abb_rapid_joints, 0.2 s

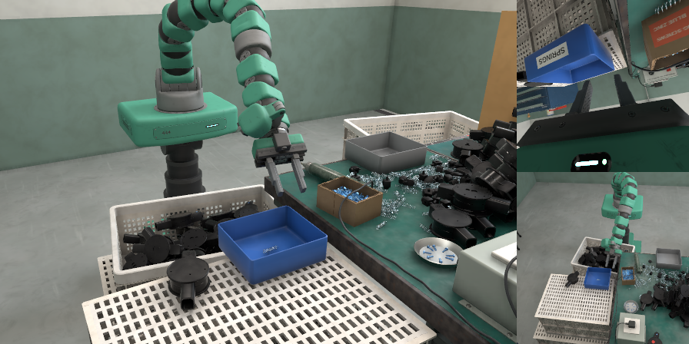R joints 19 15 -26 22 10 -3 39, 794 -13 69, 80 -15 -58, 21 98 4, 40. Torso joints 198. Camera 1513 -467 473, -81 43 -40, 46 89 0
MoveAbsJ [19.5,14.5,-26.1,22.3,9.9,-3.3,39.4], vmax, fine, tool0;
g_MoveTo 40.3;
Set_torso [198.2];

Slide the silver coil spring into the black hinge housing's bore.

MoveAbsJ [26.6,14.0,-29.5,17.6,14.9,5.6,45.9], vmax, fine, tool0;
